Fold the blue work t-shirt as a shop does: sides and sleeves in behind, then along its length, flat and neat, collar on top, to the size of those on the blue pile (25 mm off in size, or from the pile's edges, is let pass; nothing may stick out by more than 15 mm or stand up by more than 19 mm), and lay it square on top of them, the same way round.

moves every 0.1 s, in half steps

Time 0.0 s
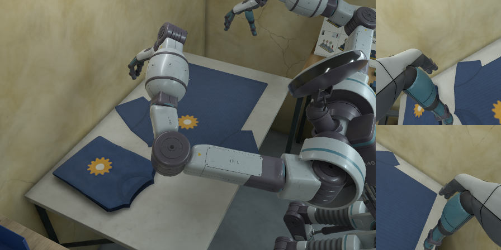C541 R565718676500600500410500544119t521486652i530630654m506630655e697696645 L464717572500600499590500456119t522514652i530370654m506370654e487705452

hold
R503504500t500503501i500497501m500496500 L505504497t500497501i500503501m500504500
R503508500t500507501i500493501m500493500 L512508492t500493501i500507501m500507500
R507516501t500510501i500490501m500490500 L523516485t500490501i500510501m500510500
R510524501t500511500i500490500m500489500 L532524480t500489500i500510500m500511500
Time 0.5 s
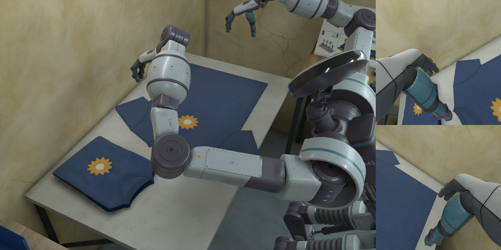C541 R566720676500600500410501544106t522495653i530620655m506622654e697699646 L467719570500600500590500456105t522505653i530380655m506378654e486706451

R514532502t500510500i500490500m500489500 L542534475t500490500i500510500m500511500
R517538501t500510500i500490500m500489500 L550542472t500490500i500510500m500511500
R519544503t500511500i500489500m500489500 L553546468t500489500i500511500m500511500e497520463
R517548501t500511500i500490500m500489500 L551548467t500488500i500511500m500511500
R517548501t500512500i500490500m500489500 L550548469t500488500i500511500m500511500
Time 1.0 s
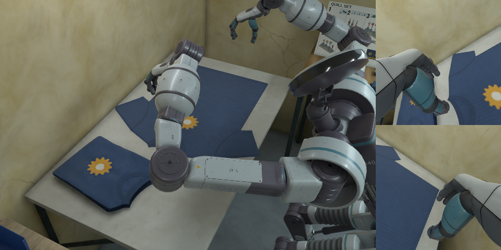C541 R570729676500600500410500544076t521510653i530606655m506606654e696722649 L478728563499600500590500456075t522490653i530395655m506394654e485711442

R516552500t500511500i500489500m500489500 L549554470t500489500i500510500m500511500
R514552502501502498500t500499500i500500499m500499500 L546554473498502499500t500499500i500501500m500501500
R516552500t500507499i500495499m500497499 L544552472t500489499i500507499m500504499
R518552500t500499500i500498500m500498500 L546552473t500501500i500503500m500502500e498526475
R517554501t500504500i500495500m500495500 L545554475t500497500m500504500e500522479
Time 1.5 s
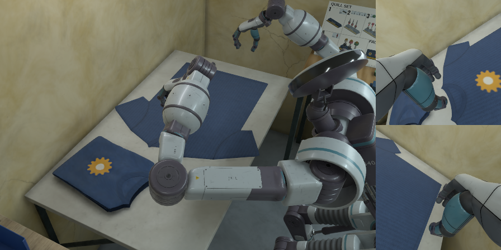C541 R574743676499600500411499545057t521519653i530596654m506597654e690751649 L491743555500600500589500455053t522479653i530406655m506404654e485719436

R514556502t500504500m500499500 L542556475t500495500i500504500e499524476
R513556503t501516498i500491499m500496499 L539556478t501484498i500510498m500504499e500528479
R513558500t500502500i500499500m500499500 L539560478t500499500i500501500m500501500e500532482
R513558500t500505500i500496500m500497500 L538558480500500500500t499505500i500496500e500532482
R502502504t499493501i500504501m500501501 L496492507t499509501e500494506
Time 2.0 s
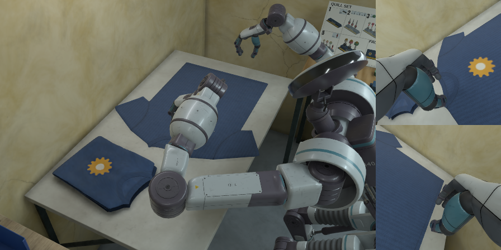C541 R576751676500600500411500545045t522527653i530591654m506593654e690763646 L500757549500600500589500455048t521476653i530407654m506406654e485726431

R502502507500500500500
hold
Rt500498500
hold
R502502504 L500498503
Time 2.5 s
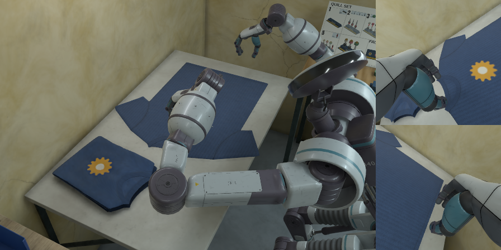C541 R577751677500600501411500545052t521522653i530594655m506594655e690763646 L497752551500600500589500455052t521478653i530406654m506406654e485724432

Re510486501
Re518478500
Re520472501
hold
hold
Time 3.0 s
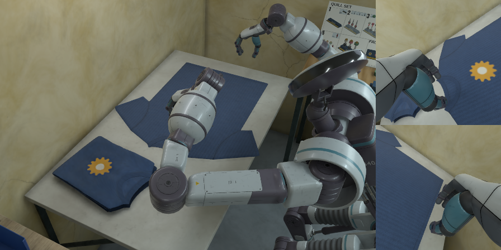C541 R577751677500600500411500545052t521522653i530594655m506594655e694758646 L497751551500600500589500455052t521478653i530406654m506406654e485724432

R498500499
hold
R502500501
R502490501e500492500 L500492500e500516506
R500478500e503478500 L501478498e503526513
R500464500e506460500 L500464500e506524518
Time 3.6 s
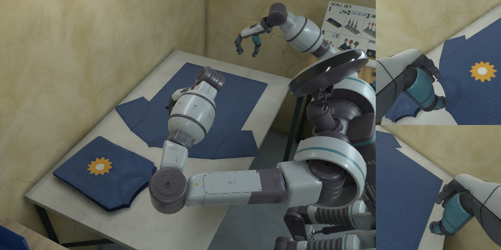C541 R577749677500600500411500545052t521522653i530594655m506594655e694757646 L497749551500600500589500455052t521478653i530406654m506406654e485726433

R501454498e506448500 L500454500e509510518
R501442498e507438501 L500444500e509500521
R500436500502500501500e506434502 L501438498500500503500e509494521
R500444500e504442501 L500446500e509488518
R500454500e503450500 L500454500e508484515
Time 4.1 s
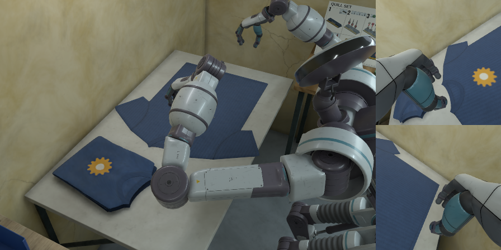C541 R577735677499600501411499545052t521522653i530594655m506594655e695742646 L497735551499600500589501455052t521478653i530406654m506406654e487726438

R500460500e503456500 L500460500e508482509
R499462502e503456500 L500462500e508482509
R500460500e503456500 L500460500e508480509
R500458500e503454500 L500458500e508480512
R500458500e503454500 L500458500e508482512
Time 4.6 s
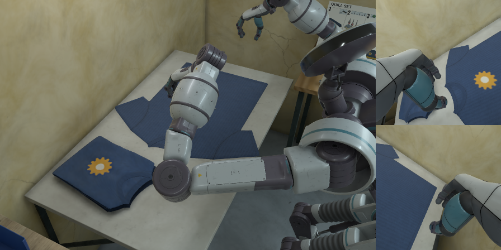C541 R577725677500600501411499545052t521522653i530594655m506594655e696730646 L497725551499600500589501455052t521478653i530406654m506406654e489721440

R500460500e503456500 L499462502e509484511
R500460500e503456500 L499462502e511484512
R500460500e503454500 L500460500e512486513
R499464502e504456498 L500464500e514492514
R499474502498500499500e503464497 L500474500498500499500e517498511
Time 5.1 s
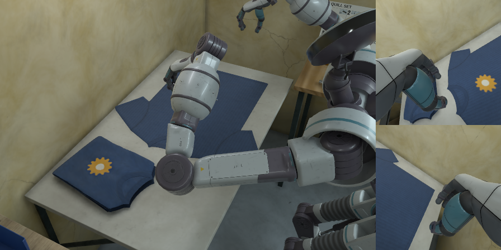C541 R577715677500600501411499545052t521522653i530594655m506594655e697719646 L497715551499600500589501455052t521478653i530406654m506406654e492718443

Re503478497 L500492500e514514514
Le509518511
R498506499
hold
hold
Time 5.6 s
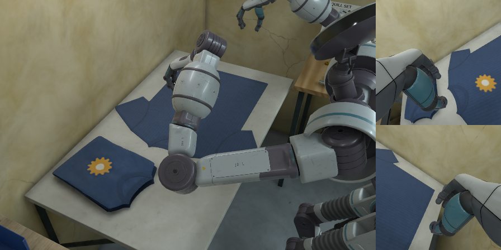C541 R577714677500600500411500545052t521522653i530594655m506594655e697716646 L497714551500600500589500455052t521478653i530406654m506406654e494720445

hold
hold
Re513480500
Re524464499
Re524458499
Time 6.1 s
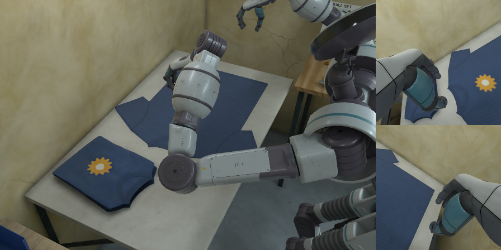C541 R577714677500600500411500545052t521522653i530594655m506594655e699712646 L497714551500600500589500455052t521478653i530406654m506406654e494721445

Re520466498
Re517470499
Re514472499
Re511472499
R502498501e513478497
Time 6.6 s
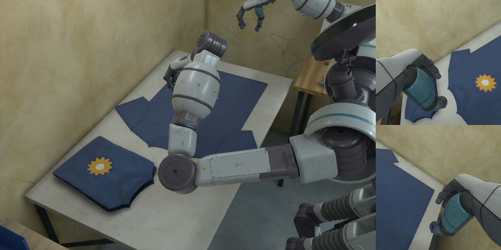C541 R577714677500600500411500545052t521522653i530594655m506594655e703704645 L497714551499600500589500455052t521478653i530406654m506406654e494721445

Re510480498
hold
Re510484498
hold
Re510482498
